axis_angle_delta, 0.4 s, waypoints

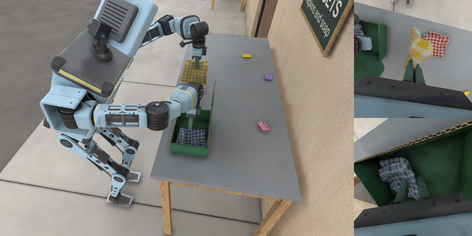R 513 13 44, 0 -40 -92, 0 92 -40, 23. L 501 284 249, 0 0 -100, 1 100 0, 3. Base. Camera 601 -836 973, -13 69 -71, 98 18 0

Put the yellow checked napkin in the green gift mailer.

right position: 0.0 0.0 3.0; rotation: 1.00 0.08 0.01 4.7; gripper: 2.6
left position: 0.1 -0.1 0.0; gripper: 0.2
base: 0.0 0.0 0.0
